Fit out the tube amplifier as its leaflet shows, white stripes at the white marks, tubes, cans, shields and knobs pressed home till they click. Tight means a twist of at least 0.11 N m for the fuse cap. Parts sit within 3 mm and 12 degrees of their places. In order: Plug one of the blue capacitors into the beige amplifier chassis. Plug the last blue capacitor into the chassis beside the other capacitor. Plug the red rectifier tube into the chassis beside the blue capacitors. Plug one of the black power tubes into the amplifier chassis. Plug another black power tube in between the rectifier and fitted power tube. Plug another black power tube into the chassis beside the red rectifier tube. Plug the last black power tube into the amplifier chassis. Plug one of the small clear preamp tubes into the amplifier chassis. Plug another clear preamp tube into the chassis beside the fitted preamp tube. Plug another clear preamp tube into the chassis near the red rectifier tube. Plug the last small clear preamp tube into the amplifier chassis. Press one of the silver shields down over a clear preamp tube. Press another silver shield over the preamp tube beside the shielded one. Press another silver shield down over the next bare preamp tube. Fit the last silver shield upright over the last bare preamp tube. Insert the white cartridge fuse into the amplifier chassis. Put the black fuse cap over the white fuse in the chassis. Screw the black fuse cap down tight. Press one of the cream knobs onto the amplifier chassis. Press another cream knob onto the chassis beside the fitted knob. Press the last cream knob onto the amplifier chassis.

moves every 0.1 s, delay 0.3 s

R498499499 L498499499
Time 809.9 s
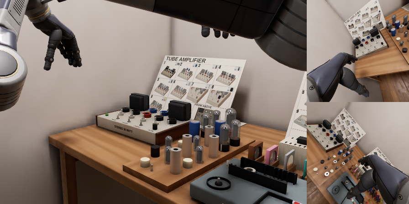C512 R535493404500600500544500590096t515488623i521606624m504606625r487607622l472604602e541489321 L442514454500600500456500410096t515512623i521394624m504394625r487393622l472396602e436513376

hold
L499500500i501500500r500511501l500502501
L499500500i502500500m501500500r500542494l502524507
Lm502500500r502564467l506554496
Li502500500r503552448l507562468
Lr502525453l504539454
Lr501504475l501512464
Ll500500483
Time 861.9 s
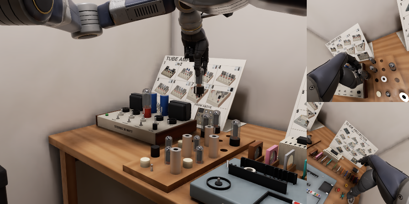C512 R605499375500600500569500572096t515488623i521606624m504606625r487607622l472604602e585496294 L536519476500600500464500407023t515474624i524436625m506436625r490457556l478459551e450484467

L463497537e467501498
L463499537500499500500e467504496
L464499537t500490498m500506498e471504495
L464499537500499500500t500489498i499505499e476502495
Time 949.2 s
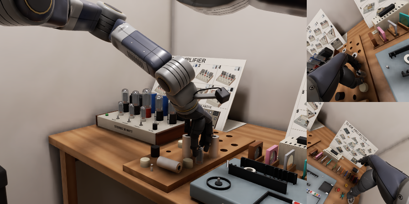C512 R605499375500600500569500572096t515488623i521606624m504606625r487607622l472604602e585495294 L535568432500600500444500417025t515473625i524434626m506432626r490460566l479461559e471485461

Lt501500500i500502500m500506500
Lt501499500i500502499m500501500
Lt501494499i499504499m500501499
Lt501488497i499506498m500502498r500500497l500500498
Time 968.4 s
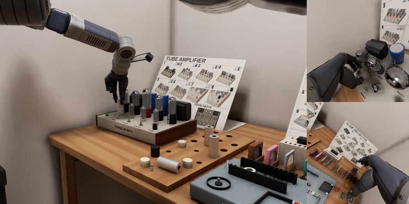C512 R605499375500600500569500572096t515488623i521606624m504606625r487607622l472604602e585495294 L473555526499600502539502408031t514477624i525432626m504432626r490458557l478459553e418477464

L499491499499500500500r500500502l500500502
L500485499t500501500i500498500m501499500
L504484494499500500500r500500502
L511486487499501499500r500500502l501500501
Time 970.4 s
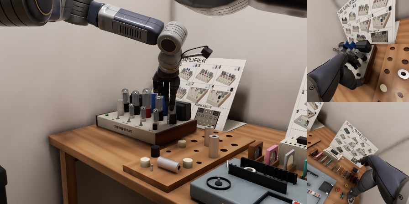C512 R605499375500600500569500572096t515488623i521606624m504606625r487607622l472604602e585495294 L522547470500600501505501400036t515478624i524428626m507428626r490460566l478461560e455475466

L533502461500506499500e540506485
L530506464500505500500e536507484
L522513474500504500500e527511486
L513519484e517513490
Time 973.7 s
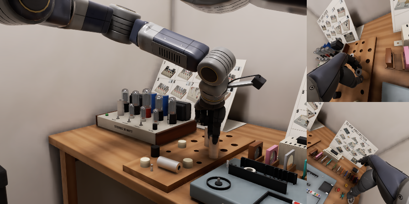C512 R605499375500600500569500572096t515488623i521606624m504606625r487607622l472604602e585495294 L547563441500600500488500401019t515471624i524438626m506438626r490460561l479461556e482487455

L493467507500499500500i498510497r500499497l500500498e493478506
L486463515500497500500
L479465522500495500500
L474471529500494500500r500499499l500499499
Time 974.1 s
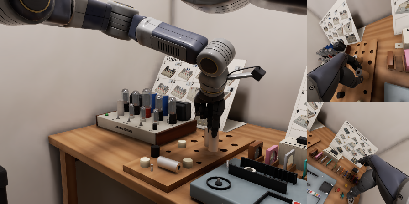C512 R605499375500600500569500572096t515488623i521606624m504606625r487607622l472604602e585495294 L546554442500600500489500401019t514472624i524438625m506438626r490459558l479460553e479480457

L470479534500494500500e466486513
L468486536500493500500e465488511
L467491536500493500500t502481494r499499499l500499499e464492509
L467495537500493501500e465496507
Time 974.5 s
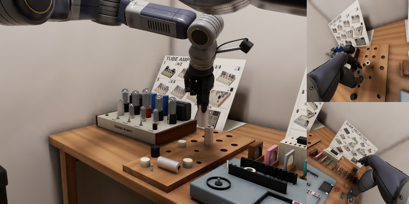C512 R605499375500600500569500573096t515488623i521606624m504606625r487607622l472604602e585495294 L537540453500600501496501400019t514472624i524438626m506438626r490459557l479460552e466473463

L467498538500492501500e466496505
L467499537500492500500e467496503
L466499537500492500500e468496501
L466500537500492500500e469499500
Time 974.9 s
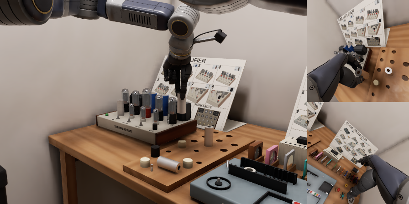C512 R605499375500600500569500572096t515488623i521606624m504606625r487607622l472604602e585495294 L523537470500600500507500400019t515472624i525438626m506438626r490458556l478459551e450470467

L467500537500492500500e471500499
L467499537501493500500e474499498
L467499537501493500500e476501497
L467499537500494500500e477501496
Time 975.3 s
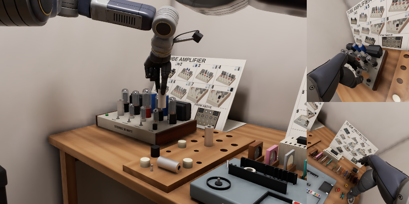C512 R605499375500600500569500572096t515488623i521606624m504606625r487607622l472604602e585495294 L508537487500600500520500402019t515472624i525438626m506438626r490458556l478459551e435469467

L468500536500494500500e480501496
L471500532501495500500e485502497
L475502526501496500500e487503497
L482505518e492503498
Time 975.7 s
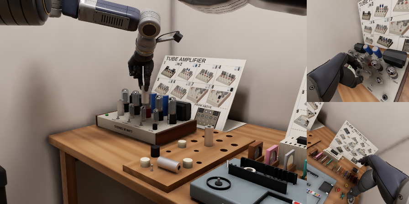C512 R605499375500600500569500573096t515488623i521606624m504606625r487607622l472604602e585495294 L494537504500600500529500404019t515472624i525438626m506438626r490458556l478459551e425469465

L490506510500499500500e499503500
L496503504
hold
hold
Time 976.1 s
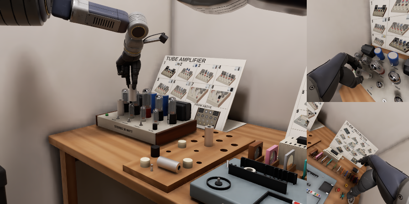C512 R605499375500600500569500572096t515488623i521606624m504606625r487607622l472604602e585495294 L485539515500600500534500406019t515472624i525438626m506438626r490458556l478459551e421470464

hold
hold
L499500498502500500500
L498502498503500500500
L498503499
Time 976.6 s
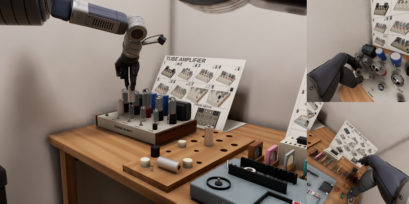C512 R605499375500600500569500572096t515488623i521606624m504606625r487607622l472604602e585495294 L484540515500600500534500406019t515472624i525438626m506438626r490458556l478459551e421470464

L499504499
L499506499
L499508499
L499511499
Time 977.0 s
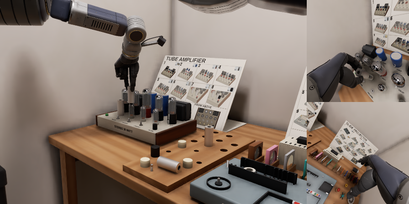C512 R605499375500600500569500572096t515488623i521606624m504606625r487607622l472604602e585495294 L484541515500600503534503406019t515472624i525438626m506438626r490458556l478459551e420471464

L500515499
L500516499
L499516499
L499513499e503506501
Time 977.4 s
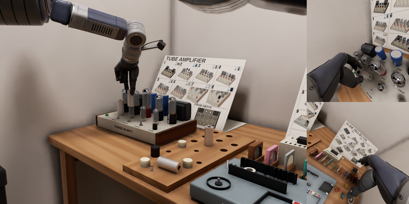C512 R605499375500600500569500572096t515488623i521606624m504606625r487607622l472604602e585495294 L484545515499600503534503406019t515472624i525438626m506438626r490458556l478459551e421474465

L499510499e504503501
L499506499
L499504499
L500503500
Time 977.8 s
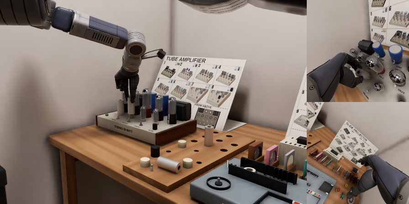C512 R605499375500600500569500572096t515488623i521606624m504606625r487607622l472604602e585495294 L484552515500600502534502406019t515472624i525438626m506438626r490458556l478459551e422477465

L500504500
L499502499
Lt503481494i497511496r500499500
hold
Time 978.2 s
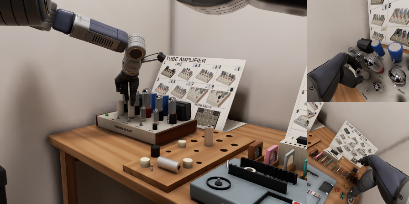C512 R605499375500600500569500572096t515488623i521606624m504606625r487607622l472604602e585495294 L484554515499600503534503406019t515472624i525438626m506438626r490458556l478459551e422478465

hold
L500501499t503471489i498516494m499514494l500500501
L500502499t504463484i497520492m499518492
L499505499
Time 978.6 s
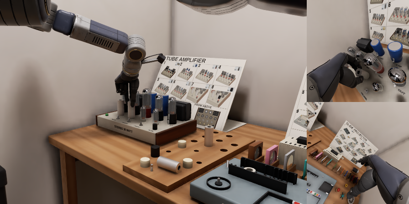C512 R605499375500600500569500572096t515488623i521606624m504606625r487607622l472604602e585495294 L484555515500600503534503406019t515472624i523438625m506438626r490457556l478459551e422479465

L499508499t504463484i496520492l501500500
L499511499
L499514499
hold
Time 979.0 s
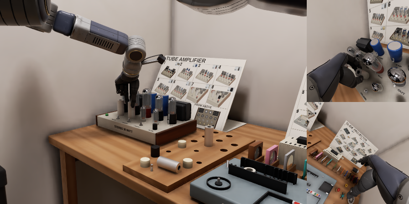C512 R605499375500600500569500572096t515488623i521606624m504606625r487607622l472604602e585495294 L484556515500600503534503406018t515471624i524438625m506439625r490457556l478458551e422480465

Lm500518491
L499512499
hold
hold
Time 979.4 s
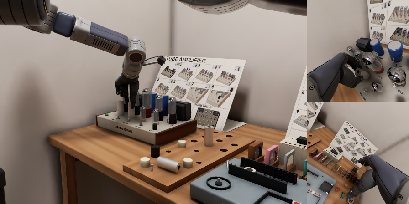C512 R605499374500600500569500572096t515488623i521606624m504606625r487607622l472604602e585495294 L484556515500600504535504406017t514471624i524438625m506439625r490457556l478458551e422480465

L500506498
L500501498
L500498498e500496500
L500496498e499493500
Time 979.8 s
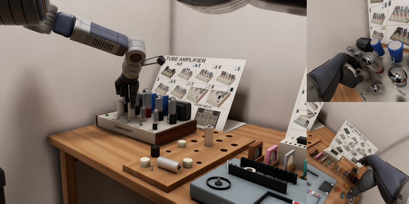C512 R605499375500600500569500573096t515488623i521606624m504606625r487607622l472604602e585495294 L484556515499600504535504406018t515472624i524439625m508438625r490457556l478458551e422480465

L500496498e500497500
hold
hold
hold
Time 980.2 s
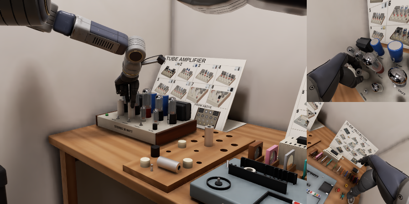C512 R605499375500600500569500573096t515488623i521606624m504606625r487607622l472604602e585496294 L484556515499600502535502406018t515472624i524438625m508438626r490457556l478458551e422479465

Lt503471489i498515495m497515493
Lt501490497i499505498m499505498
Lt500501500i500499500m501499500
Lt500502500i499498500m501497500
L500497499t500503500i499497500m501497500
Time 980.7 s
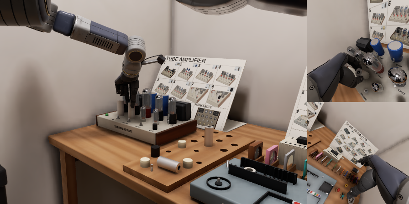C512 R605499375500600500569500572096t515488623i521606624m504606625r487607622l472604602e585495294 L484556515500600503534503406018t515472624i525438626m506438626r490457556l478458551e422479465

Lt500504500i499496500m500497500
Lt500506500i500493499m500493499r500502503l500501501
Lt500503500i500495500m499494499r500501503l501502505
Lm499496500r500502507l500501504
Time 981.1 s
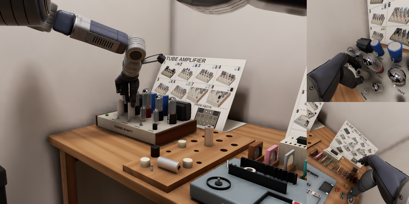C512 R605499375500600500569500572096t515488623i521606624m504606625r487607622l472604602e585495294 L484555515500600503534503406026t515475624i524434626m508434626r490457556l478458551e422479465

Lt500499500r500500504l500501503
L499498499m499501500l500500502
L499492499499500500500r500500502
L499484499498500500500t500501500i500499500m499499500l501500502
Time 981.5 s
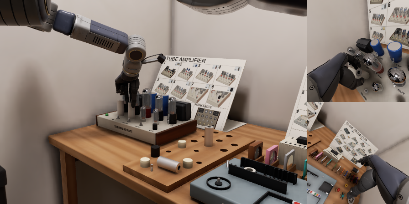C512 R605499375500600500569500572096t515488623i521606624m504606625r487607622l472604602e585495294 L484555515500600503534503406034t515478624i524429626m507428626r490459562l478460555e422479465

L500475499498500500500r500500502
L502468497r500500502l500500502e499482499
L511470489500501500500l500500502e507483501
L521476482500502500500r500501501e512487502
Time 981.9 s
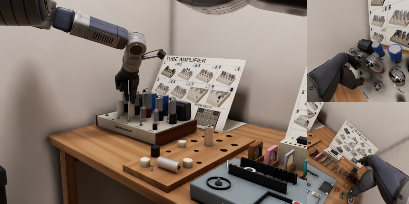C512 R605499375500600500569500572096t515488623i521606624m504606625r487607622l472604602e585495294 L484548515500600500534501406035t515478624i524429626m506428626r490459564l479460557e421476465

L530486475500503500500r500501501e520492504
L537493470500504500500e526497505
L540497468500505500500e530501505
L539499467500505500500e532502504
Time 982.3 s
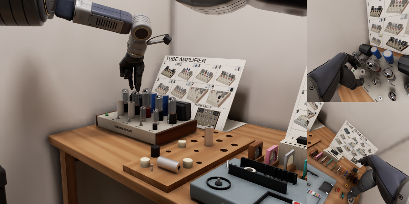C512 R605499375500600500569500572096t515488623i521606624m504606625r487607622l472604602e585495294 L493538508500600500532501405036t515479624i524428626m506428626r490460566l478460559e426469466

L538500467499505500500e534504503
L538500467499505500500e537503501
L539500468500505500500e538504499
L539499468500505500500e537504497
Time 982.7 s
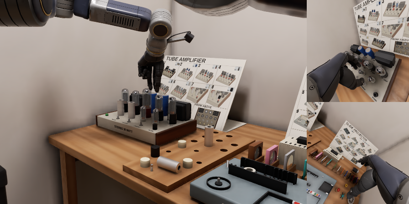C512 R605499375500600500569500572096t515488623i521606624m504606625r487607622l472604602e585495294 L510537494500600500524500403036t515479624i524428626m506428626r490460566l478460559e440470467

L539499468500505499500e540503494
L538500468500505500500
L537504468500505500500
L536509469500504499500e540509487
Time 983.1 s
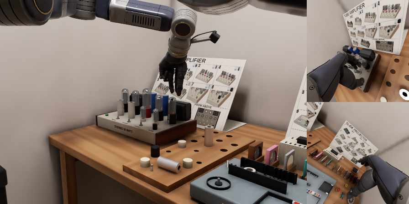C512 R605499375500600500569500572096t515488623i521606624m504606625r487607622l472604602e585495294 L528537479500600500517500401036t515479624i524428626m506428626r490460566l478460559e457471466

L530517475500503499500
L522525481500503500500
L512531489
L504533496e508516495
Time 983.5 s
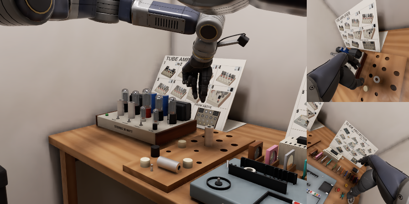C512 R605499375500600500569500572096t515488623i521606624m504606625r487607622l472604602e585495294 L544542466500600500511500401036t515479624i524428626m506428626r490460566l478460559e473475461

L499527499
L498517500
L498508500
hold
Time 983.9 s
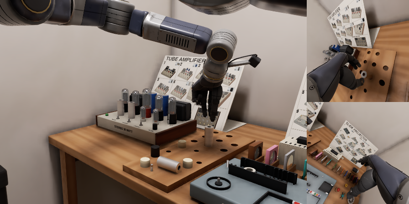C512 R605499375500600500569500572096t515488623i521606624m504606625r487607622l472604602e585495294 L548555463499600500509500400036t515479624i524428626m506428626r490460566l478460559e478482458

L499499500
hold
hold
hold
hold
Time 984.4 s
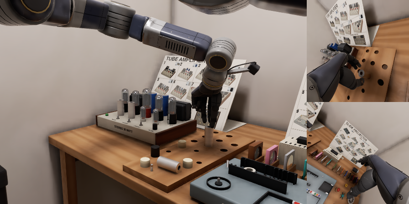C512 R605499375500600500569500572096t515488623i521606624m504606625r487607622l472604602e585495294 L548558463500600500509500400036t515479624i524428626m506428626r490460566l478460559e478484458

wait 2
L497506501
L497512501
L498513501
L498510500
L498505499
hold
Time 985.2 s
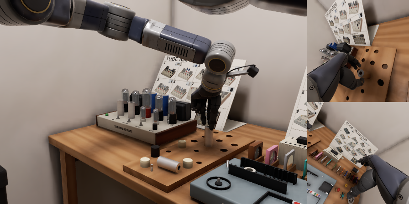C512 R605499375500600500569500572096t515488623i521606624m504606625r487607622l472604602e585495294 L547561463500600500509500400036t515479624i524428626m506428626r490460566l478460559e478486457

hold
Lt500496500i500505500m500505500
Lt500495500i500506500m500506500
Li500506500
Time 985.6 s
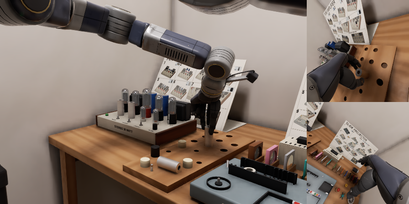C512 R605499375500600500569500572096t515488623i521606624m504606625r487607622l472604602e585495294 L547563463499600500509500400036t515479624i524428626m506428626r490460566l478460559e478487457

Lt500496500i500506500m500506500
Lt500496500i500506500m500506500
Lt500496500i500507500m500506500
Lt500501500i500501499
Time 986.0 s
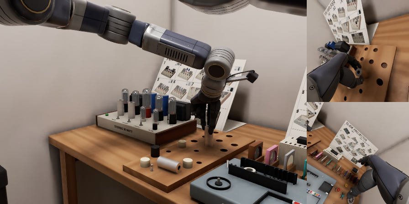C512 R605499375500600500569500572096t515488623i521606624m504606625r487607622l472604602e585495294 L547563463499600500509500400024t515474624i524435626m506434626r490460566l478460559e478487457

L499500500t501492498i499505498m500503498r500500499
Lt502484496i499507497m500505497r500500497l501500498
Lt502478493i498510497m500507496
Lt502480494r500500497l501500497
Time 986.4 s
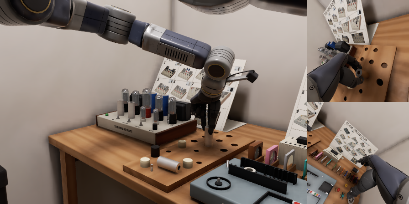C512 R605499375500600500569500572096t515488623i521606624m504606625r487607622l472604602e585495294 L547563463500600500509500400022t514475625i524438626m506438626r490460566l478460559e478487457

L498499500i498511497m500509496r500500497
L498497500l501500498
L499490500r500500497l500500498
L498483501
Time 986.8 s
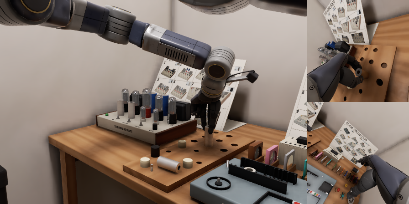C512 R605499375500600500569500572096t515488623i521606624m504606625r487607622l472604602e585495294 L547563463499600500509500400019t515472624i524437626m506438625r490460562l479460556e478487457

L494472504500498500500r500499497l500500498e496483504
L489463507500495500500e492479506
L481460514500490500500r500499498l500499498e486479508
Re500500500 L472464520500486500500e481482509
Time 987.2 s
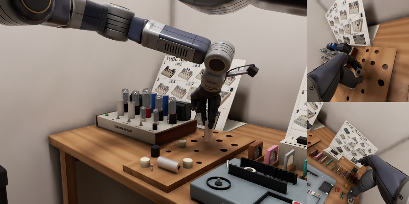C512 R605499375500600500569500572096t515488623i521606624m504606625r487607622l472604602e585495294 L547556464500600500510500401019t515472624i524438626m507438625r490460559l479460554e477483458

L466472525500483500500r500499498l500499498e478486509
L463481528500482500500e475492509
L462489529500482500500e475495508
L462494529500481500500t503481494r499499499l500499499e479497506
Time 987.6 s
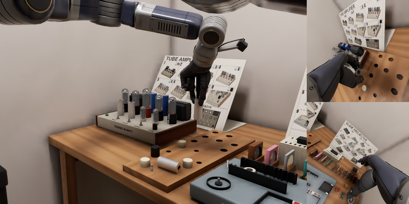C512 R605499375500600500569500572096t515488623i521606624m504606625r487607622l472604602e585495294 L536540473500600501530501405019t515472624i524438626m507438625r490459557l478459552e469475462

L462497529500481500500
L462498529500482500500
L460500530500482500500e478500504
L459500531500483501500
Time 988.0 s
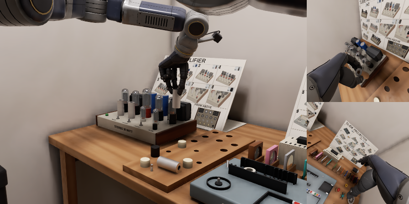C512 R605499375500600500569500573096t515488623i521606624m504606625r487607622l472604602e586496294 L519537486500600500556500417019t515472624i524438626m507438625r490458556l478458551e457473466

L462500529500485501500
L467502524500488500500
L477505517500493500500
L486507510500496500500
